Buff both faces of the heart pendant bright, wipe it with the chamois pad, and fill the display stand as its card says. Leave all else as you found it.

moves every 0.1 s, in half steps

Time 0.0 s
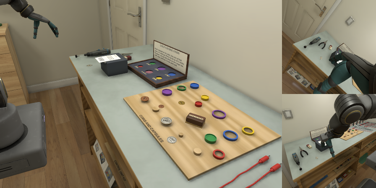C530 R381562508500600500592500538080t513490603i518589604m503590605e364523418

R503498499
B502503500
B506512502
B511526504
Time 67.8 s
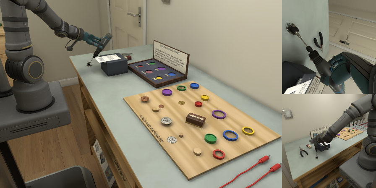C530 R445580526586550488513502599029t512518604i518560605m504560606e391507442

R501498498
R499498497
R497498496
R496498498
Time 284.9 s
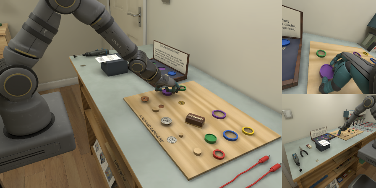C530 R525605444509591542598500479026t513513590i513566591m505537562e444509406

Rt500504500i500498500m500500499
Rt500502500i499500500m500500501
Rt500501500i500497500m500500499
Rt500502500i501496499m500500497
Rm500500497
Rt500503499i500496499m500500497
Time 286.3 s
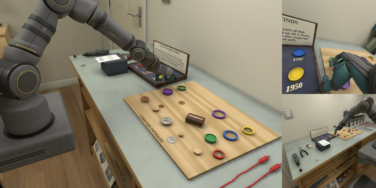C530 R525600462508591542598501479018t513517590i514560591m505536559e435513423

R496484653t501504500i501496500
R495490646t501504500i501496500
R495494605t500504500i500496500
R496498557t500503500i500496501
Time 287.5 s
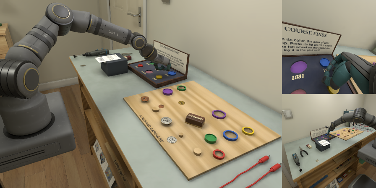C530 R524598485509591541598500479000t515528591i516544592m505537562e426530439

Rt500502500i500501500
R502494467t500495500i499511500
R501486423t499489500i498517500
R501486382t498485500i497519499
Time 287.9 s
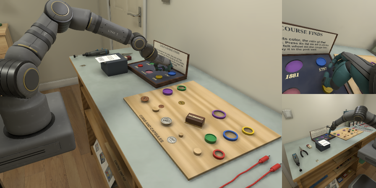C530 R525597479509590542598500479010t514523591i515555592m505537562e427527437

R500490359t497485501i497517500
R499500353t498490501i498511500
R500506351t499493500
R499508360
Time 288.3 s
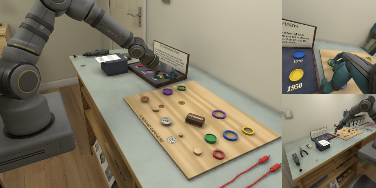C530 R525597456509590542598500479030t512510591i513569592m505537562e433512422

R499508374
R499508402t501499500
R500510429
R501508457
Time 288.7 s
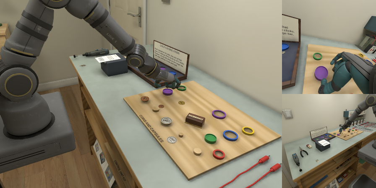C530 R524599441509590542598500479031t513509591i513569592m505537562e440505404

hold
hold
hold
hold
R508510523t500501500
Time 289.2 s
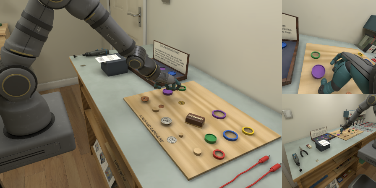C530 R524599439509591542598500479031t513509591i513569592m505537562e441504401

R514520542
R513530543
R508532527
R502524508
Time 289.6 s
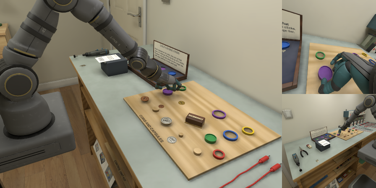C530 R526603445509591541598500479030t513510591i513569592m505537562e443508406

R502514501
hold
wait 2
Rt500501499i500498500
Rt500503499i500496500
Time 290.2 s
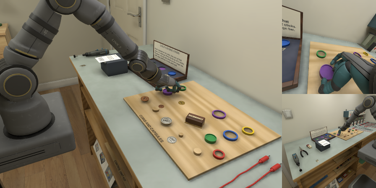C530 R526605445509591542598500479030t513510591i513569592m505537562e444509406

Rt500504500
Rt500502500i500499500
Rt500504500i500497499m500500499
Rt500502500i500499500m500500501
Ri500497499m500500499
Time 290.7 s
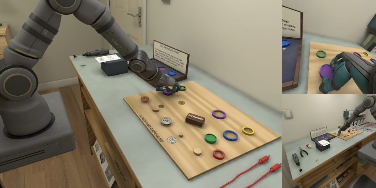C530 R526605445509591542598500479024t513515591i513565591m505537562e444509406

Rt500502499i500496499m500500497
Rt500501499m500500497
Rm500500497
Ri500498500m500500497
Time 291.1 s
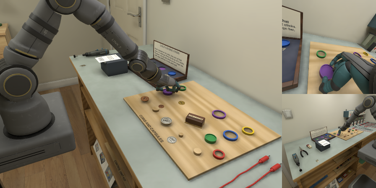C530 R526605445509591542598500479023t513514590i513564591m505537559e444509406

hold
Rm500500499
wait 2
Rt500501500i500499500
Rt500499500i500499500
Ri500501500
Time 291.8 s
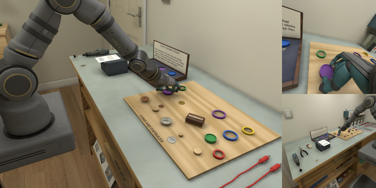C530 R526605445509591542598500479023t513514591i513564591m505537557e444509406

Rt500498500i500502500
Rt499498500i500503500
Rt500499500
Rt500499500m500500502
R501498503m500500504
R503498504t501502500m500500505
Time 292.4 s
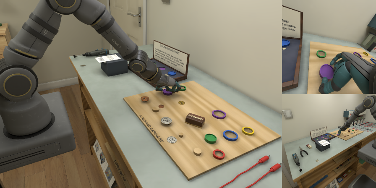C530 R526605445509591542598500479027t513512591i513567591m505537559e444509406

Rt500503500i500497500m500500502
Rt500502500i500498500m500500502
hold
Rt500503499i500497499m500500499
Rt501500500i500499500m500500501
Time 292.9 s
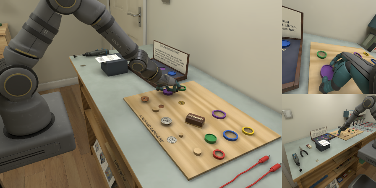C530 R526605445509590542598500479024t513514590i513565591m505537562e444509407

Rt500501500i500497500m500500499
Rt500503500i501496500m500500497
Rm500500497
Rt500504499i501496499m500500497
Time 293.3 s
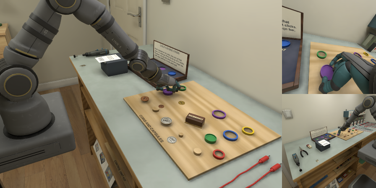C530 R526605445509590542598500479024t513514591i514564591m505537560e444509407

Rm500500497
hold
Rm500500497
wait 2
R500498500
hold
R500494500
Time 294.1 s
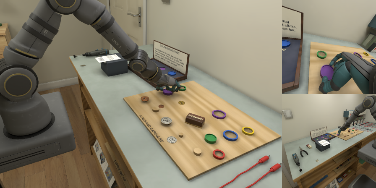C530 R526605445509591542598500479023t513514591i514564592m505537555e444509407

R500492500
R500486500
R501482498
hold
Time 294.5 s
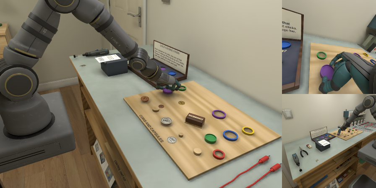C530 R526603445509591541598500479023t513514591i514564592m505537555e443508407

hold
hold
hold
R498490540
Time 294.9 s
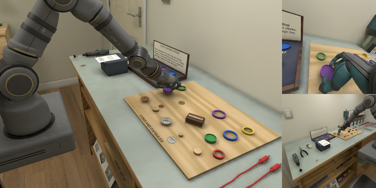C530 R526602445509591542598500479023t513514591i514564592m505537555e442508407

R498480583
R495474625
R494474643
R496480648
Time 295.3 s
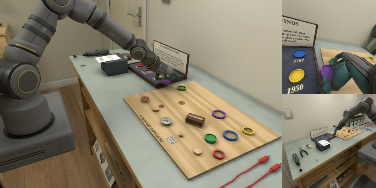C530 R526600460508591542598501479023t513514591i514564592m505537555e434514424

R495486650
R495492650
R493498647
R492504635
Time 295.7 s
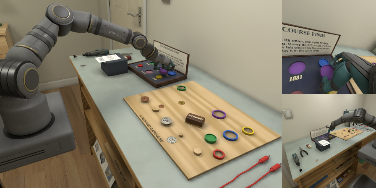C530 R525598487509591541598500479023t513514591i514564592m505537555e426530439

R494508618
R496510589
R499510561
R498508533
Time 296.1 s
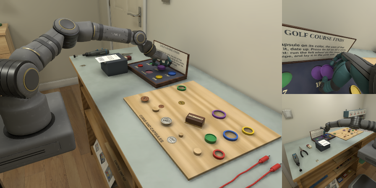C530 R524600502509591541598500479023t513514591i514564592m505537555e428543443

hold
hold
hold
hold
R500502516
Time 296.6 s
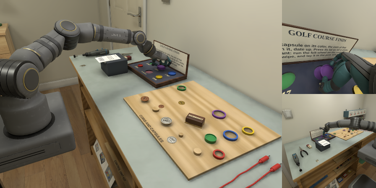C530 R524600503509591541598500479023t513514591i514564592m505537555e429544444

R500504530
R502508529
R505510516
R507510504
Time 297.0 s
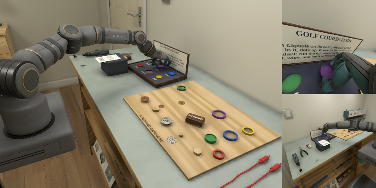C530 R524601507509591541598500479023t513514591i514564592m505537555e432548444

R508508498
R504508497
R502506496
R501504498
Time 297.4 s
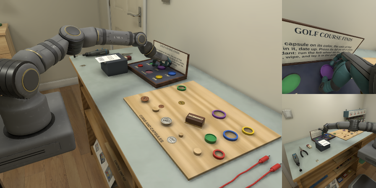C530 R525603507509591541598500479023t513514591i514564592m505537555e432549443

R501502498t500503499m500501499
R501502498t500501500i500499500m500500499
Rt500499500i500501500m500499500
Rt499498500i500502500m500499501
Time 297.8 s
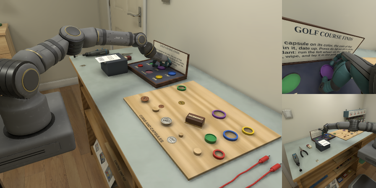C530 R525603507509591542598500479024t513514591i514564592m505537555e432549443

Rt499497500i500503500
Rt500498500m500500503
Ri499502500m500500505
Ri499501500m500500505
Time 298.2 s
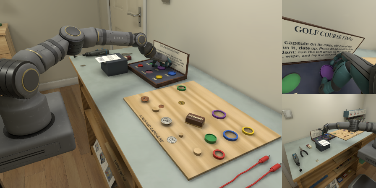C530 R525603507509591541598500479027t513511591i514567592m505536558e432549443

Rm500500504
hold
Rm500500502
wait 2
R501490498
R502480492i500499500
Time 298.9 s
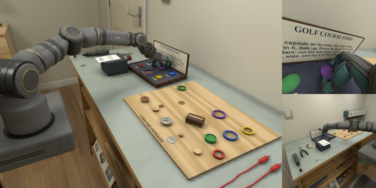C530 R525603507509591541598500479028t513511591i513567592m505536562e432549443

R509474455
R517474411e476432494
R524480374e480412482
R526488357e494404469
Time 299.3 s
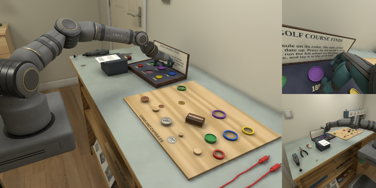C530 R526600499509590542598500479027t513511591i513567592m505536562e430541442

R526494352e512404454
R525496351e526404441
R526496350e539408425
R526496350499498502500e548414412
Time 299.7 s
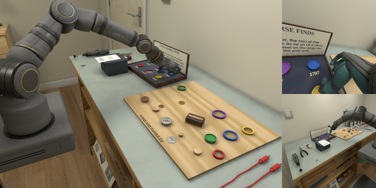C530 R531599476509590542598500479027t513511591i513567592m505536562e433525434

R527496351
R527496351
R526496352500500500500
R526496352
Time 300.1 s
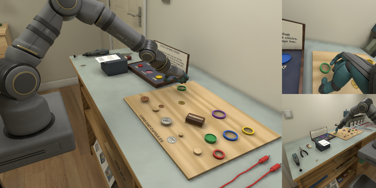C530 R535598450509590542598500479027t513511591i513567592m505536562e442513417

R526496352
R526496352
R527498351
R527498351
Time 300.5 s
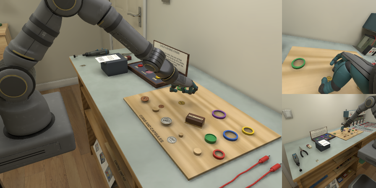C530 R539598427509590542598500479027t513511591i513567592m505536562e449508396

R527498351
R527498351e514506416
R527500351e513510432
R527500351
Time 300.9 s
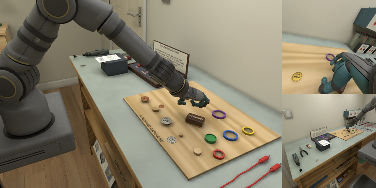C530 R544598403509590542598500479027t513511591i513567592m505536562e451509381

R527502351
R527504355
R525504363
R521506379
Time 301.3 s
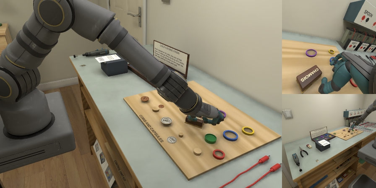C530 R547598383509590542598500479027t513511591i513567592m505536562e454512372

R517506407
R511506435500500500500
R506504464
hold
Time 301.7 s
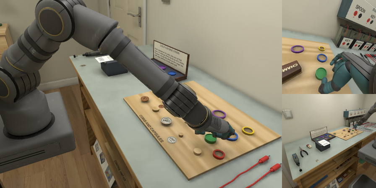C530 R550599368508590542598500480027t513511591i513567592m505536562e456516368

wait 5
R501500503
hold
hold
R504510523t500502500i500498500
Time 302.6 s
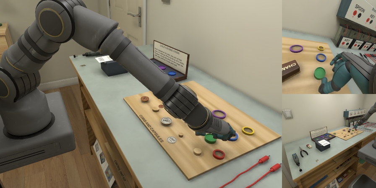C530 R550599367509590542598500479027t513511591i513567592m505536562e456516367

R505518537t500505499i501496499m500500498
R504528539t500502500i500499500m500501500
R504530523
R501524510m500500501
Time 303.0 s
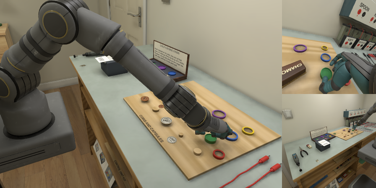C530 R551602372509590542598500480023t513514590i513564591m505537562e457517368

R501516503
hold
hold
hold
